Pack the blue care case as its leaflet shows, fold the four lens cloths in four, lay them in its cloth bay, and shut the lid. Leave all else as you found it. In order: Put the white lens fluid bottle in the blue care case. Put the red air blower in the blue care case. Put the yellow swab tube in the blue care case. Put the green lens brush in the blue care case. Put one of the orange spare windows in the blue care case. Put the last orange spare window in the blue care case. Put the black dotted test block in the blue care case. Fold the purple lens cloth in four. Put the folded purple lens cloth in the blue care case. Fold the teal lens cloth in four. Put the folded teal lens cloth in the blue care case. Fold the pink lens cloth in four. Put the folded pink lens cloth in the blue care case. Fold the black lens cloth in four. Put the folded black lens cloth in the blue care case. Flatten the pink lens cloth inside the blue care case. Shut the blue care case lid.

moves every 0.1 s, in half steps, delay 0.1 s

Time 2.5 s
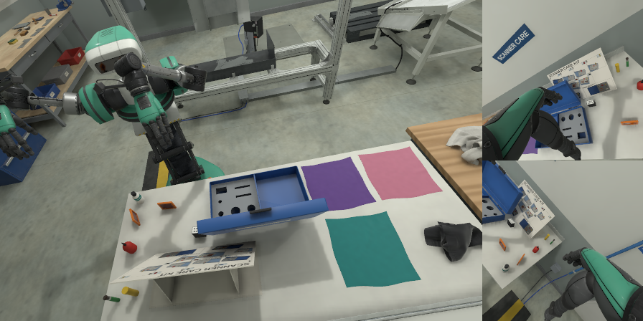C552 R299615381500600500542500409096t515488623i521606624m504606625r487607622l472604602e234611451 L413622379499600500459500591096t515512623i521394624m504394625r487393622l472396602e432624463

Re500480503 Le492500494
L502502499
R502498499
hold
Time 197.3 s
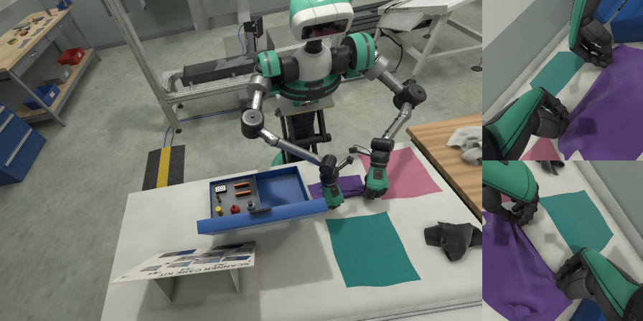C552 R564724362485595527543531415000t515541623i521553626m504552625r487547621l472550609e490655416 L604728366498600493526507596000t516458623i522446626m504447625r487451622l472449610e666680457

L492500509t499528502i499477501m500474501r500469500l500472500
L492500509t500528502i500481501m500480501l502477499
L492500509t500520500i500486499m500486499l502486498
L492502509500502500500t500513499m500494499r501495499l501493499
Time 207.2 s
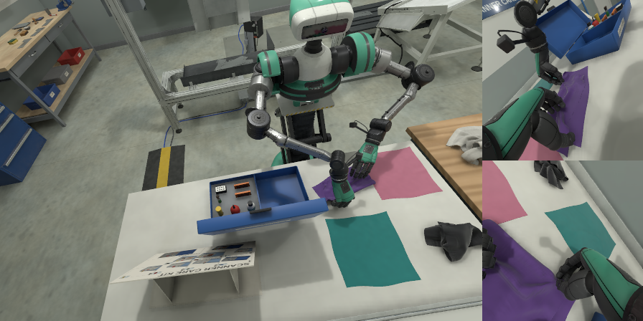C552 R575725364488597521544524413015t515533624i521562625m504564625r486564623l470566611e496656415 L601725396485597479555526579053t515487625i521419625m504419625r488418622l472416610e683673482

Rt500486501m500510501r501508498
Rr501504498l501504499 Lt500502500
hold
hold
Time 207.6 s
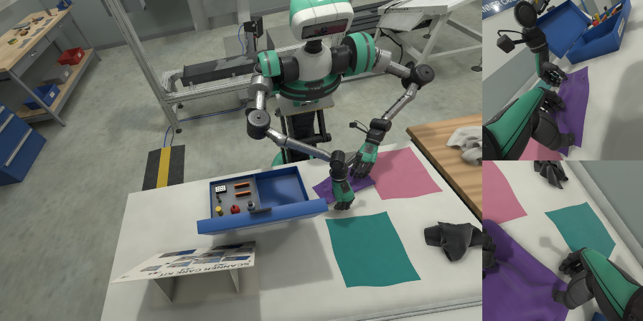C552 R575725364488597521543524413040t515519625i521574625m504574626r488574621l472576609e496656415 L601725396485597479555526579054t515487625i521419625m504419625r488418622l472416610e683673482

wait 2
R501500502
R500498503
R498494507497498497500 Lt500502499
R495488510493498495500
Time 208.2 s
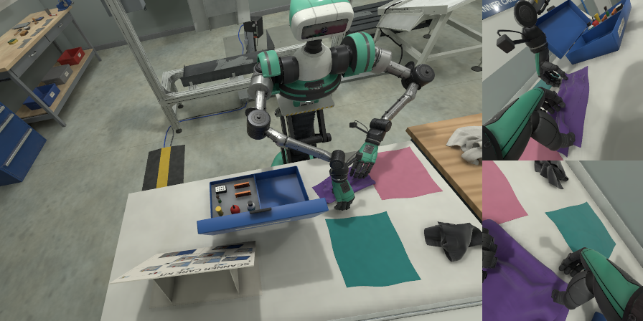C552 R575725364489597521544524413040t515519625i521574625m504574626r488575621l472577609e495656415 L601725396485597479555526579054t515487624i521419625m504419625r488418622l472416610e683673482

R495482515490498495500
R494478518488498495500 Lt500502500
R493476519486496493500
R493478519488496492500
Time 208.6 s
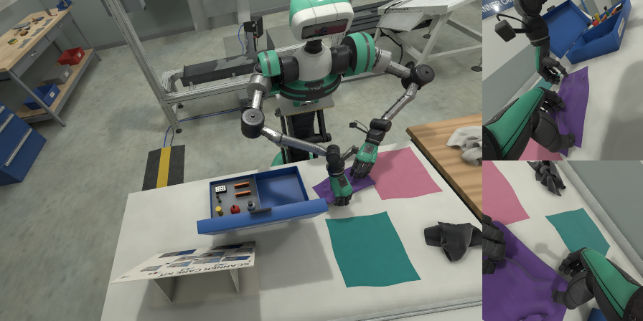C552 R574721367492599512546514413040t515519625i521574625m504574626r488575621l472577609e488654416 L601726396485597479555526579055t515488624i521419625m504419625r488418622l472416610e683673482

R494484518489496494500 Lt500501501
R494488518489494494500e472490508
R493494519489494494500
R491498521488494492500
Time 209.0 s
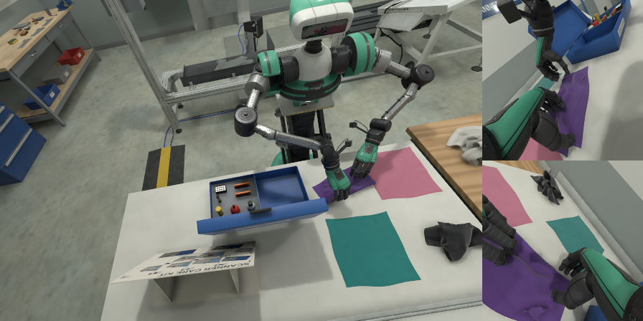C552 R573718371497600504550505414040t515519625i521574625m504574626r488575621l472577609e482653418 L601725396485597479555526579055t515488624i521419625m504419625r488418622l472416610e683673482

R494502521488494492500 Lt501501500
R494502521489492494500
R493502519489492494500
R491500521489494494500 Lt501500500
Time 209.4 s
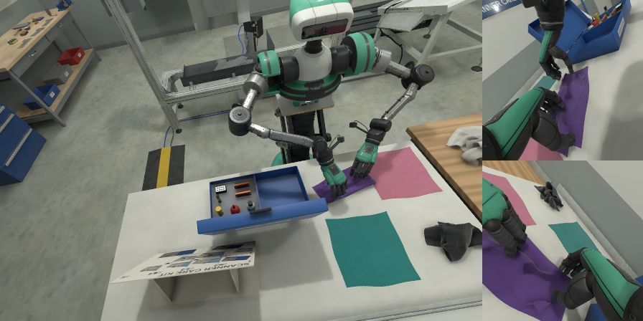C552 R572718374503600495554495416040t515519625i521574625m504574626r488575621l472577609e476654421 L601725396485597479555526579055t515488624i521419625m504419625r488418622l472416610e683673482

R493502522489494494500
R493500522489494494500
R493502519488492492500
R493502519489492491500
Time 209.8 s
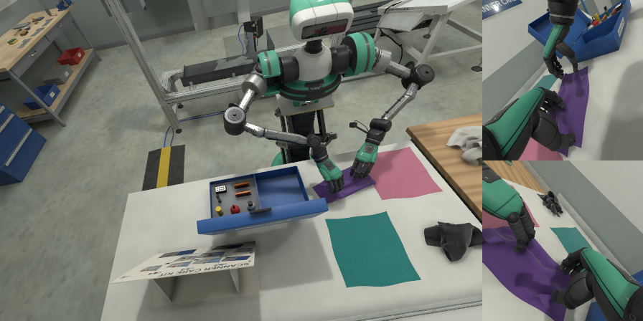C552 R570718378508599487557485419040t515519625i521574625m504574626r488575621l472577609e470656424 L601725396485597479555526579054t515488624i521419625m504419625r488418622l472416610e683673482

R493510517492494494500
R494514511493498495500
R497520505495498497500
R498518501
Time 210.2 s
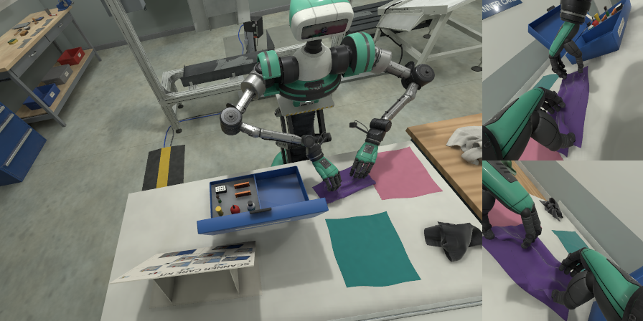C552 R569721381513598482559478422040t515519625i521574625m504574626r488575621l472577609e467659427 L601725396485597479555526579054t515488624i521419625m504419625r488418622l472416610e683673482

R498512501
hold
hold
hold
R502504499
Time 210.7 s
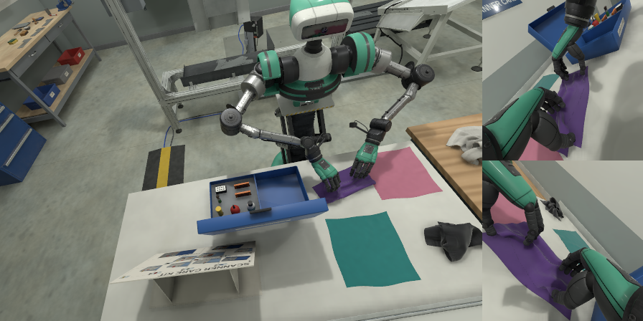C552 R569722381513598482559478422040t515519625i521574625m504574626r488575621l472577609e467660427 L601725396485597479555526579054t515488624i521419625m504419625r488418622l472416610e683673482

R502508496 Lt500500501
R502510496
R500510497
R500510497
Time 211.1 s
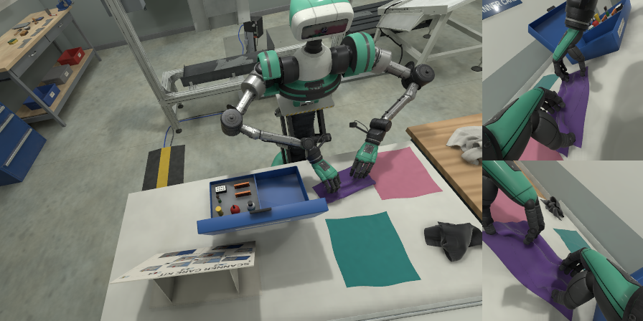C552 R569724380513598482559478422040t515519625i521574625m504574626r488575621l472577609e468661427 L601725396485597479555526579054t515488625i521419625m504419625r488418622l472416610e683673482

R500508497 Lt500500499
R500504497
hold
R493504498
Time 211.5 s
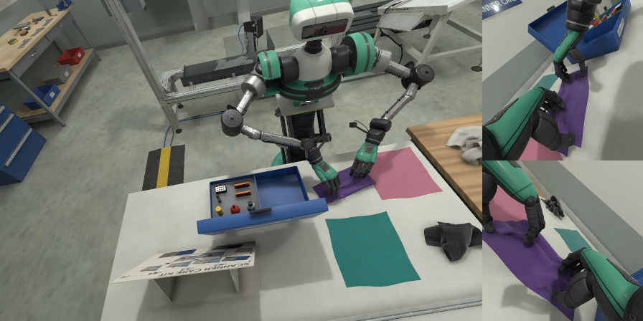C552 R570725380513598482559478422040t515519624i521574625m504574626r488575621l472577609e468661426 L601726396485597479555526579054t515487624i521419625m504419625r488418622l472416610e683673482

R486504496
R480504496
R480504496 Lt500501500
R480504496
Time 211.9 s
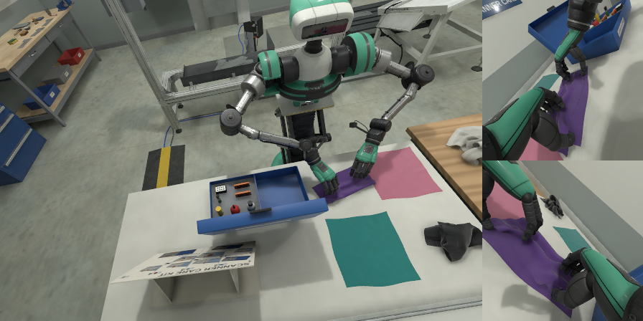C552 R567725379513598482559478422038t516521624i521574625m504574626r488575621l472577609e466661428 L601726396485597479555526579054t515487624i521419625m504419625r488418622l472416610e683673482

R480504496t498497500
R478504495t498496500
R479502494
R481502493
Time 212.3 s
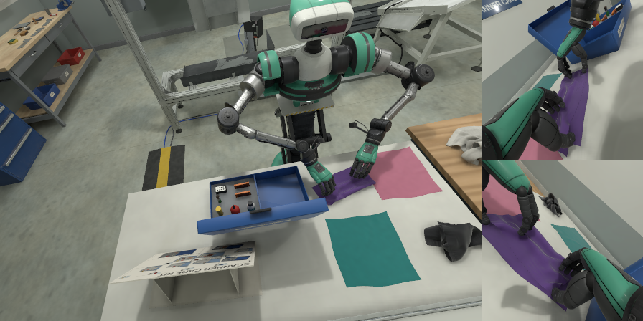C552 R563725378513598482559478422039t516521624i521574625m504574626r488575621l472577609e463660430 L601726396485597479555526579054t515487624i521419625m504419625r488418622l472416610e683673482

R482502492t498496501
R482502492
R482504492t497497501
R482504492 Lt500502501
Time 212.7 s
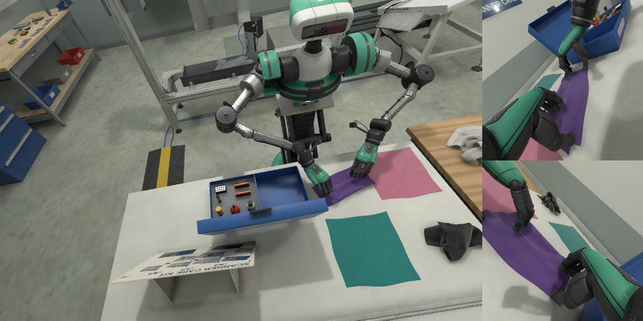C552 R560725377513598482559478422040t516519625i521574625m504574626r488575621l472577609e461659431 L601726396485597479555526579054t515487624i521419625m504419625r488418622l472416610e683673482

R482504492
Rt497497500
R495504497 Lt499502500
hold
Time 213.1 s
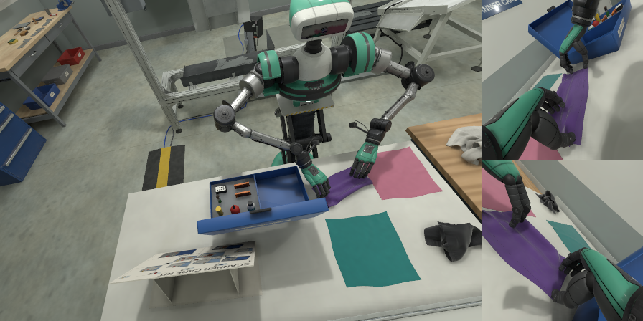C552 R558725376513598482559478422040t515519625i521574625m504574626r488575621l472577609e460658432 L601725396485597479555526579053t515487625i521419625m504419625r488418622l472416610e683673482

Lt499503500
R499502498t498495500i500502500m500502500r500502500l500502500 L500498500t499499500i500503500m500503500r500503500l500502500
R499488498t498494499 L500484500t500499500i500501500m500501500r500506500l500506500
R502472499 L502468499t500493499i500504500m500502500r500506500l500506500
R506458500499504498500t500499500 L507450502t501486498i500507499m500503499r500504500l500505500e510470499
R510456502500510500500t501502500 L515444508502502499500t500498500i500503500m500503500r499500500l500500499
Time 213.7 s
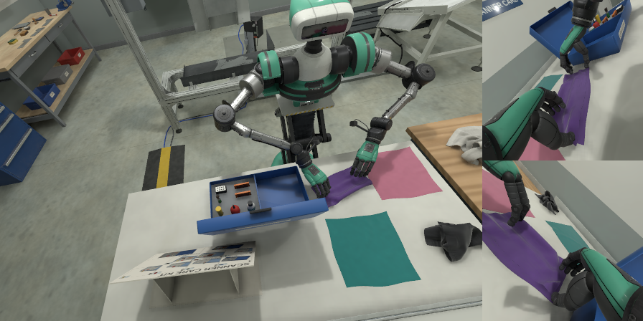C552 R558721375513598482559478422047t513514624i521576625m504576626r488577621l472579609e460657432 L602721396485597479555526579046t515483624i521422625m504421625r488424622l472422610e684670482

R513468502502520499500t502503501 L536448517505502496500t500497500i500503500m500503500r500504500l500504500
R518482503503530497500e524500479 L556458525508502493500t499505500i500498500m500501500r500499500l500498500
R520494504506536498500t501501500 L574466531511502491500i500499500
R521494503504536499500 L580470534513504491500t500504500
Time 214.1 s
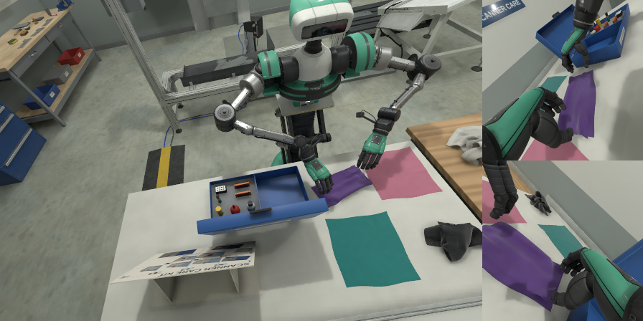C552 R561716376511598482545479413044t515517625i521576625m504576626r488577621l472579609e464656428 L610711400488598482557522580041t515480624i521425625m504424625r488425622l472423609e689659489

R520496504504536499500 L581470536512504492500
R520496504504536499500 L579472537512504492500
R520496504504536499500 L574474534512502492500
R520494504504536499500 L570476529512502492500
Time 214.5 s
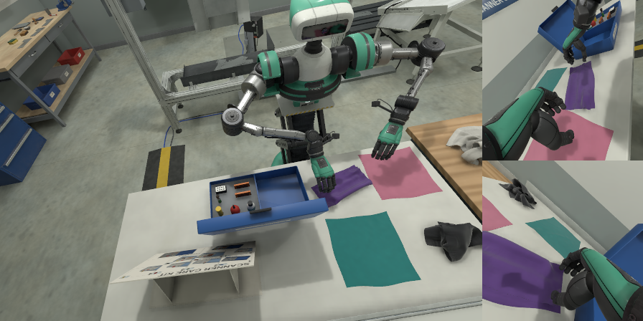C552 R565715377508598483521482404044t515517624i521576625m504576626r488577621l472579609e473659423 L627706408493599490559512580044t515483624i521424625m504424625r488423622l472421609e691647501

R520494504504536499500 L563480527510502494500
R518496503504536499500 L558480524508502493500
R518496503504536499500 L548482522506502495500
R518496503506536500500 L540486519506502495500
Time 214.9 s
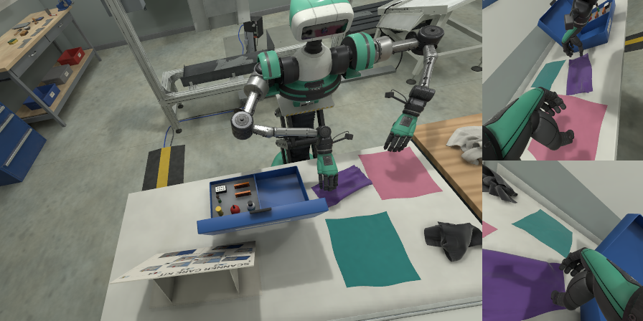C552 R568714377505599485496485401044t515517624i521576625m504576626r488577621l472579609e483661419 L639701413498600496561504579044t515483624i521424625m504424625r488423622l472421609e690640509

R520494504506536500500e558496482 L531490515506502498500
R521494503504536499500e558482482 L525492510506500498500
R520494501504536499500e557476483 L515496505
R518496503504536499500e556476486
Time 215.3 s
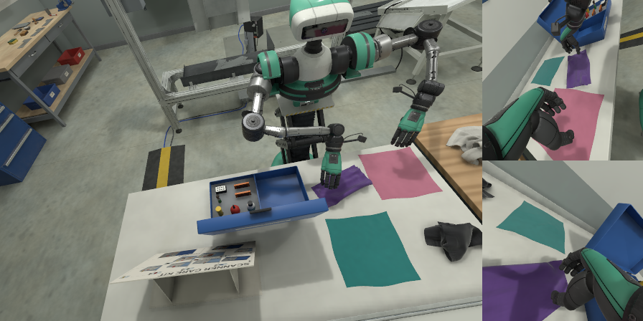C552 R572713378502599488470489405044t515517624i521576625m504576626r488577621l472579609e495659415 L645699416500600500561500579044t515483624i521424625m504424625r488423622l472421609e689638512

R518494503504536499500e556476489
R518494503504534499500e553476491
R518496503506534498500e553478494
R518494503504536499500e553480497
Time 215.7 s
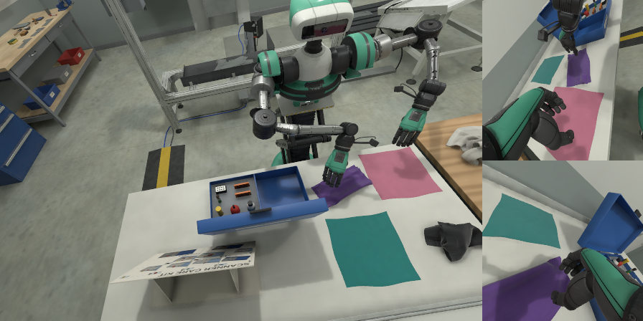C552 R576713379500600491448492415044t515517624i521576625m504576626r488577621l472579609e506654413 L646699416500600500561500579044t515483624i521424625m504424625r488423622l472421609e689638512

R518492503504536499500e552480500
R518494503504536499500e549480502
R517494501504534499500e548480504
R515496503504534499500e546480505
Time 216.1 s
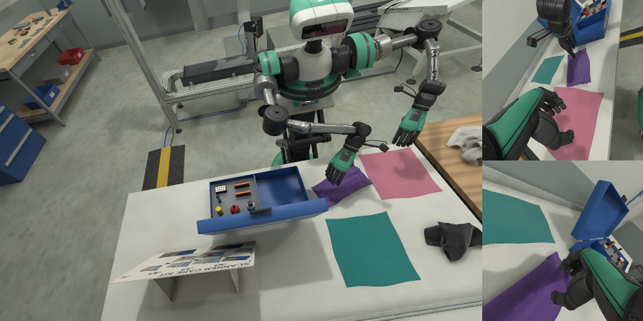C552 R579712379499600495428496431044t515517624i521576625m504576626r488577621l472579609e517650414 L646699416500600500561500579044t515483624i521424625m504424625r488423622l472421609e689638512

R515496503504530499500e542482506
R514494501503528497500e532490507
R511496501503524497500
R510498502503520497500
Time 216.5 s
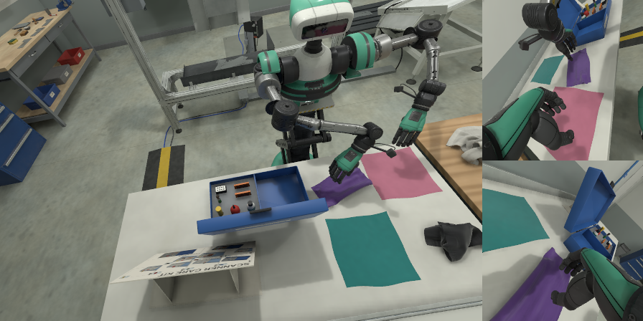C552 R582711380499600498415498448044t515517624i521576625m504576626r488577621l472579609e524648415 L646699416500600500561500579044t515483624i521424625m504424625r488423622l472421609e689638512

R507498502503516500500
R506498500503512500500
R504500502
R501500502500502500500
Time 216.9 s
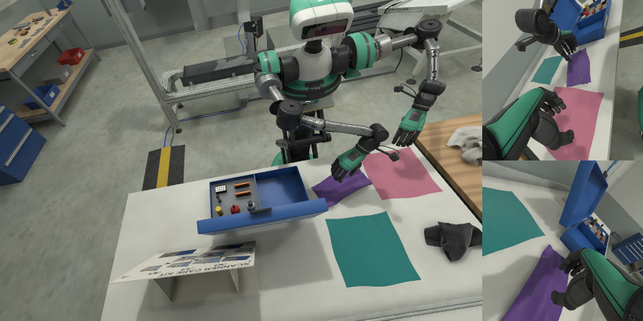C552 R584711380499600500410500457044t515517624i521576625m504576626r488577621l472579609e528649416 L646699416500600500561500579044t515483624i521424625m504424625r488423622l472421609e689638512

hold
hold
R499512498t500502500i500499500m500499500r500498500l500498500
R497526497500502500500t500507499i500496499m500497499
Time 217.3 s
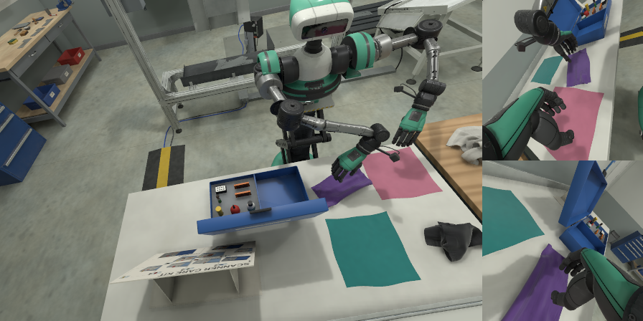C552 R584711380499600500409499458044t515517624i521576625m504576626r488577621l472578609e528650416 L646699416500600500561500579044t515483624i521424625m504424625r488423622l472421609e689638512

R497534497t500502500i500499500m500499500
R499536498498502501500t500507499i500496499m500497499
R499538498498502501500t500498500i500501500m500501500e507530505
R499538498498504501500m500501500e505538506
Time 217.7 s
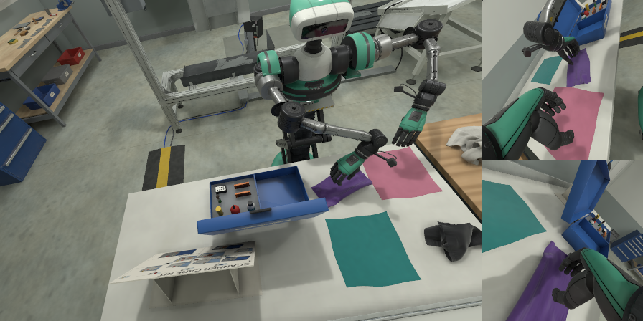C552 R584719380499600500409499459035t515523624i521572625m504573625r488575621l472577609e529654416 L646699416500600500561500579044t515483624i521424625m504424625r488423622l472421609e689638512

R499536498i500502501e502534506
R499532498
R500526500
R498518501
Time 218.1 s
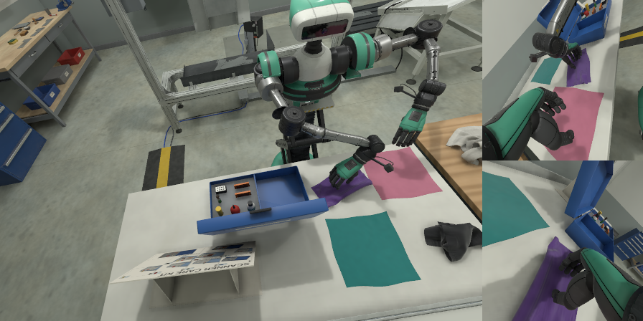C552 R583726379498600499408498460040t515519624i521574626m504575625r488575621l472577609e530659417 L646699416500600500561500579044t515483624i521424625m504424625r488423622l472421609e689638512

Rm500499500
R500502500
hold
hold
hold
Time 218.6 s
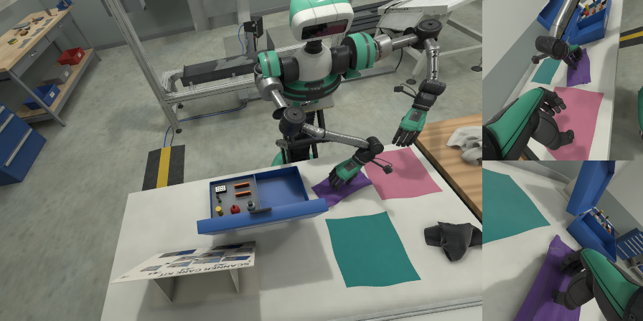C552 R584727379499600499408498460039t515520625i521574626m504574625r488575621l472577609e530660418 L646699416500600500561500579044t515483624i521424625m504424625r488423622l472421609e689638512

R500502500t500500501
hold
R500504500
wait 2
Rt501503500i500496500m500497500r500498500l500497500
R498504501t501505500i500491500m500492500r500492500l500491500
Ri500494500m500490500r500489500l501494500
Rt500505500i500494500m500495500r500495500l501495500
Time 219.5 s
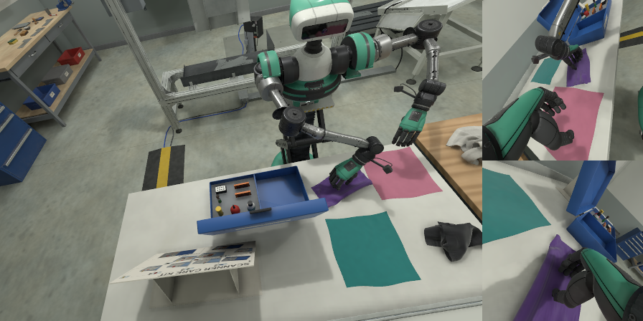C552 R584727380499600499408499460029t515523625i521567626m504567625r488568621l472570609e530660418 L646699416500600500561500579044t515483624i521424625m504424625r488423622l472421609e689638512

Rt500505500i500496500m500497500r500496500l500496500
Rt500505500
Rt500506500
Rt501506499i500496499m500498500r500494500l500494500
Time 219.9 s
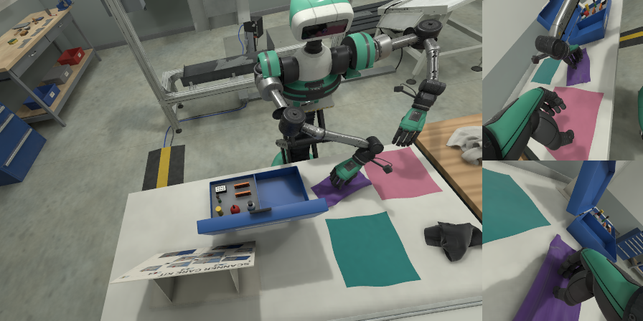C552 R584727380499600499408499460021t515527625i521564626m504564625r488564621l472566609e530660418 L646699416500600500561500579044t515483624i521424625m504424625r488423622l472421609e689638512

Rt501511497i500493498m500496499r500493500l500493500
Rt501511497i500492498m500496499r500493500l501493500
Rt500505499i500496500 L500498500
R500500500t500499500i500500501
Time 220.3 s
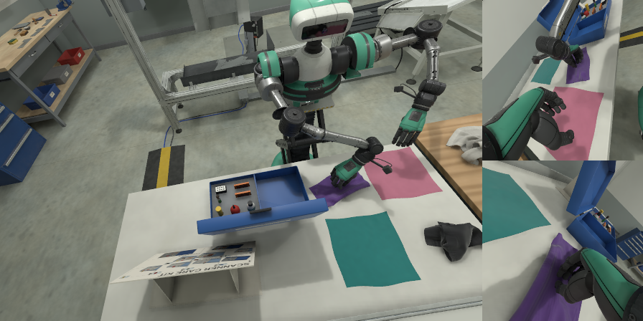C552 R583727379499600499408498460005t516538622i521556624m504560624r488556622l473558609e530660418 L646699416500600500561500579044t515483624i521424625m504424625r488423622l472421609e689638512

Rt500496501r500498500l500498500
Rr500498500
Rt500497501m500500501
hold
Rl500499500
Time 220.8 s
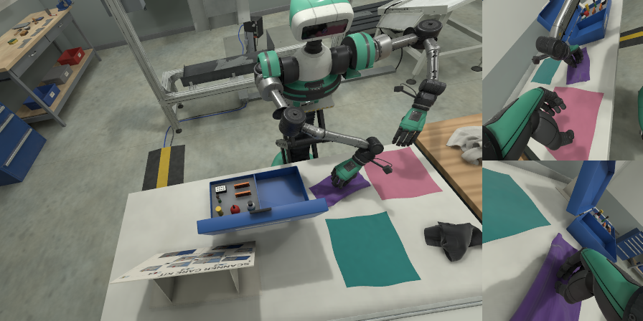C552 R583727380498600499408498460008t516535623i521557625m504559625r488554622l473556609e530660418 L646699416500600500561500579044t515483624i521424625m504424625r488423622l472421609e689638512

R500500500t499497501
R500496500t499493501i500507501m500506501r499507501l499506501
R500492500t499484502i500518502m500514501r499516501l499517502
R500488500t500480501i500522500m500516500r500525500l498524501
R497488500t500484500i500518499m500517499l500517500
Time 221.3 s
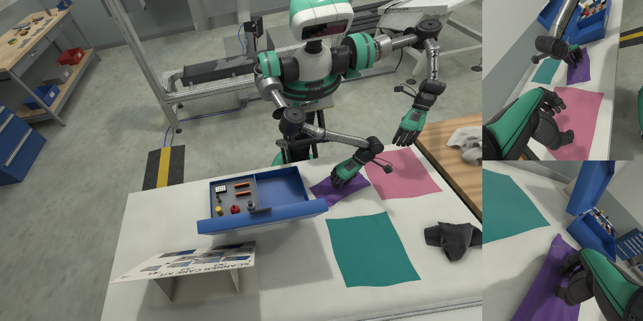C552 R584726380498600499408498460037t515520625i521573626m504572626r487570623l471572611e530659417 L646699416500600500561500579044t515483624i521424625m504424625r488423622l472421609e689638512

R493492498500500497500i500509499r501513499l502510499
R489494496502500496500l502506498
R485496495502500496500
R485498495l500503499
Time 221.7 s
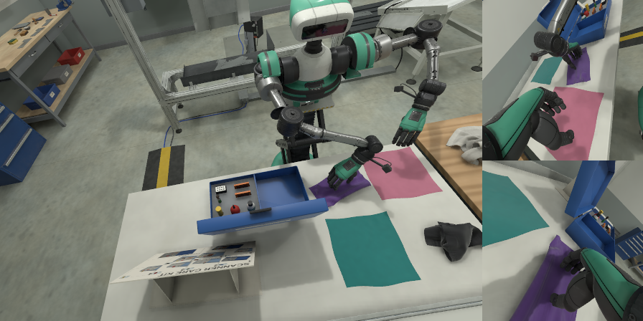C552 R582724379501600500408501460055t515512624i521582625m504583625r488583622l473583609e527658416 L646699416500600500561500579044t515483624i521424625m504424625r488423622l472421609e689638512

R490502495502500499500
hold
R500504500
R500504503
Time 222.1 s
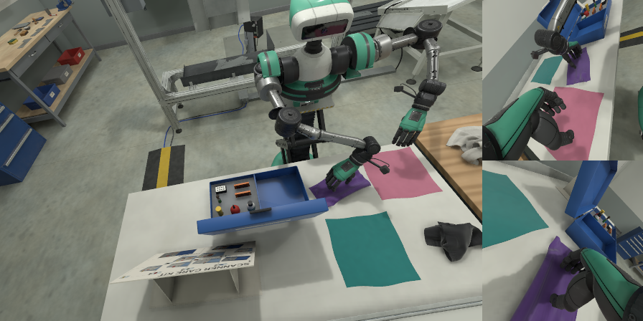C552 R581725378501600501408501460056t515511624i521582625m504583625r488583622l472585609e526658416 L646699416500600500561500579044t515483624i521424625m504424625r488423622l472421609e689638512

R498506501
R500506500
R500506500
R500506500
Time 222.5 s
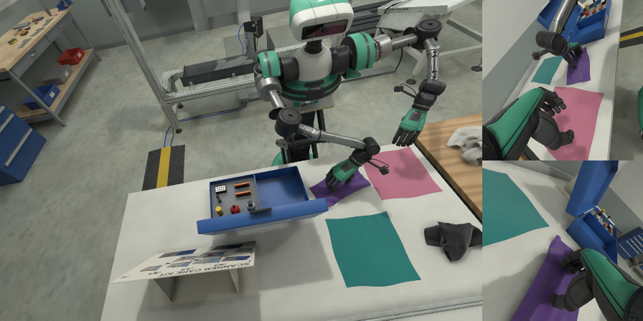C552 R581726378501600501408501460056t515511624i521582625m504583625r488583622l472585609e526659416 L646699416500600500561500579044t515483624i521424625m504424625r488423622l472421609e689638512

R500506500
hold
hold
R500502500m500499501
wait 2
Rt500506500i500494500m500495500r500494500l500494500
R500504500t500512500i500489500m500489500r500489500l500488500
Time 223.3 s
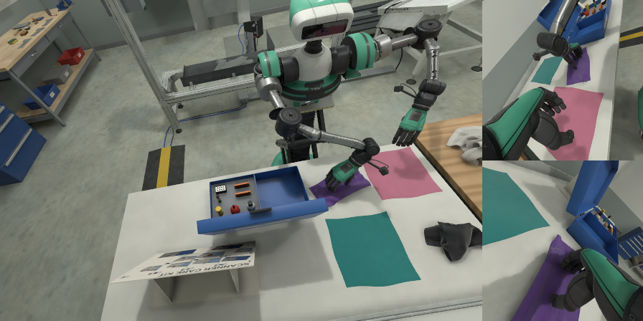C552 R580727378501600500408501460055t515512624i521582625m504582625r488583622l472585609e526659416 L646699416500600500561500579044t515483624i521424625m504424625r488423622l472421609e689638512

Rt500512500i500488500m500488500r500488500l500488500
Rt500511500i500488500m500488500r500488500l500488500
Rt500510500i500495500m500493500r500495500l500495500
Rt500503500i500494500m500495500r500495500l500495500
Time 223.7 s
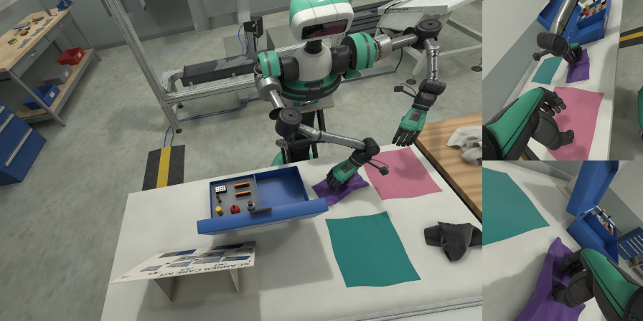C552 R581727378501600500408501460029t515524625i521568626m504568625r488568622l472569609e526659416 L646699416500600500561500579044t515483624i521424625m504424625r488423622l472421609e689638512

Rt500504500m500496500r500497500
Rt501503499i500498500m500499500r500493500l500494500
Rt501510498i500496499m500498500r500494500l500495500
Rt502515496i500493498m500496499r500495500l500495500
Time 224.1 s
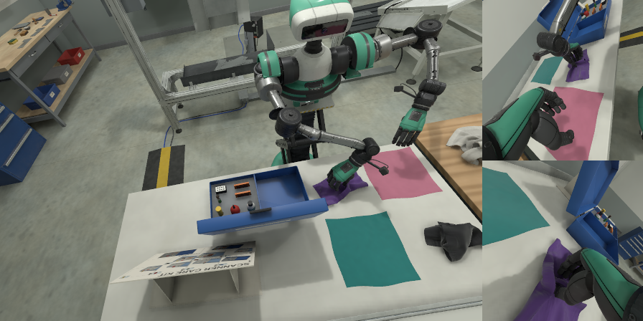C552 R581727378501600500408501460020t515529624i521564625m504564625r488562622l472564609e526659416 L646699416500600500561500579044t515483624i521424625m504424625r488423622l472421609e689638512

hold
Rt500506498r500498500
Rt499499501i500499500r500498500l501498500
Rt499496502i500500501
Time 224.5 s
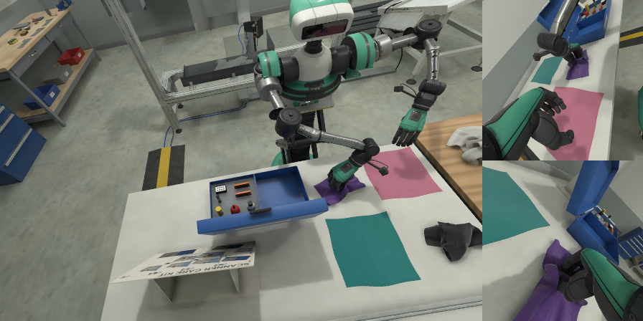C552 R580727378501600501408501460003t516541621i521558624m504560624r488558622l472560609e526660416 L646699416500600500561500579044t515483624i521424625m504424625r488423622l472421609e689638512

Rt499495502i500501501
Rm500500501r500498500l500498500
R500504500t500497501
hold
Rt500498501r500499500l500499500
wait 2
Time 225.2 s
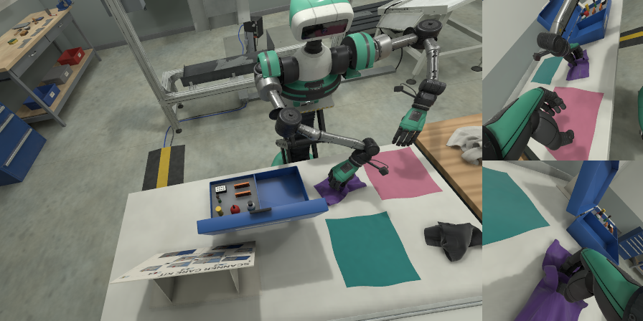C552 R580727378501600501408501460007t515536624i521558625m504560625r488554622l472557609e526659416 L646699416500600500561500579044t515483624i521424625m504424625r488423622l472421609e689638512

Rr500499500
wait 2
Rt500501499i500499500m500499500
R500502500t501506498i500497499m500498499
Rt501511496i500494498m500496499
R501500502
Rm500498500
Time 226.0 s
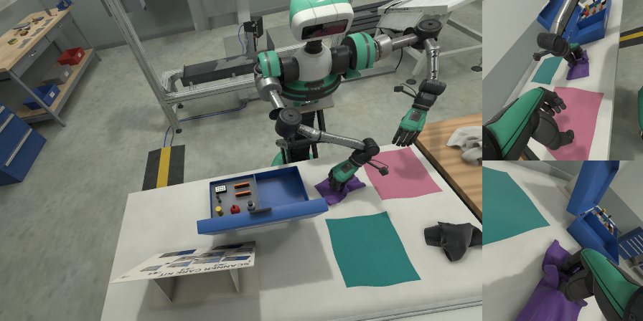C552 R581727378501600501408501460001t516541622i521556624m504557624r488554622l472557609e526659416 L646699416500600500561500579044t515483624i521424625m504424625r488423622l472421609e689638512

Rt501507498l500499500
hold
Rr500499500
Rt501507498i499495499l500499500
R499494498m500498500
R499482498m500498499
R500466500t501508497i500494498m500497499r500499500l500499500
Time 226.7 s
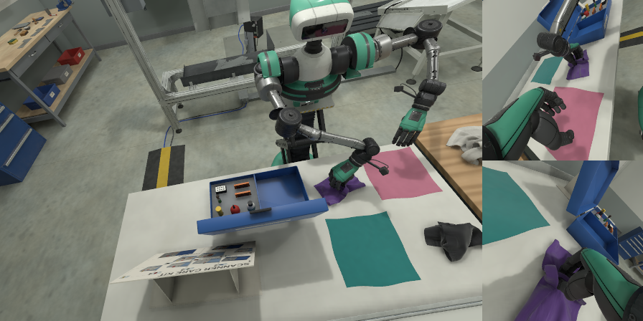C552 R581726378501600501408501460000t515542622i521556625m504557625r488553622l472555609e526659416 L646699416500600500561500579044t515483624i521424625m504424625r488423622l472421609e689638512

R498452501e495464494
R496442501e493448492
R493438501500502500500e492436494
R490438501e493434495
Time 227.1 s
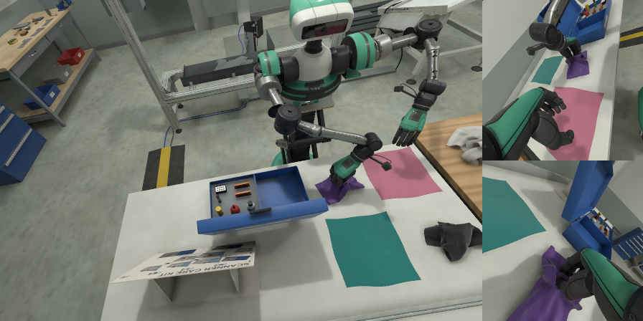C552 R580716378501600500408501460000t515542622i521556625m504556624r488553622l472554609e524649415 L646699416500600500561500579044t515483624i521424625m504424625r488423622l472421609e689638512

R484438500498504501500e493432498
R479440500e487434500
R477440501500504503500e487438503
R474444501501504502500e481442506
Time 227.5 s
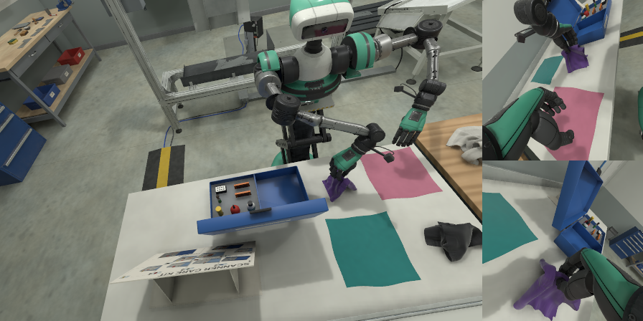C552 R577704379500600499407500462000t515542622i521556625m504556625r488552622l472554609e522636415 L646699416500600500561500579044t515483624i521424625m504424625r488423622l472421609e689638512

R470448499500506500500e475450505
R463450500500506500500e471452506 Le500500500
R457456500501508502500e467458507
R453458498501508502500
